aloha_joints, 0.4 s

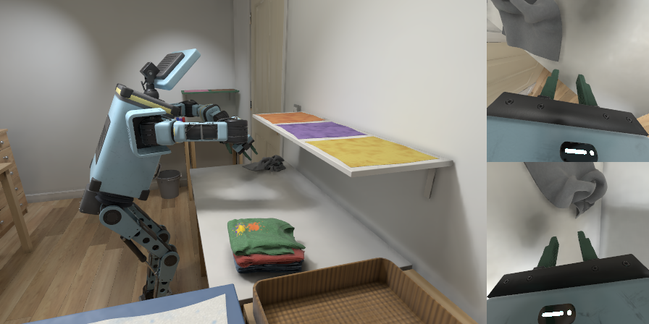R joints 116 33 -101 107 -131 69 -2, 592 -115 131, 61 5 -79, 79 -6 61, 38. L joints 116 18 -95 97 70 -82 -1, 546 37 131, 34 1 -94, -93 -15 -33, 35. Torso joints 420. Base. Camera -117 -1399 598, 43 84 -33, 89 -46 -1
[2.018, 0.321, -1.655, 1.688, 1.227, -1.434, -0.010, 0.32, 2.031, 0.576, -1.769, 1.876, -2.280, 1.213, -0.038, 0.34, 0.420, 0.000, 0.000, 0.000]

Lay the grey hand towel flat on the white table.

[1.972, 0.255, -1.641, 1.409, 1.316, -1.419, -0.220, 0.32, 1.972, 0.476, -1.781, 1.661, -2.375, 1.203, 0.013, 0.32, 0.419, 0.000, 0.000, 0.000]
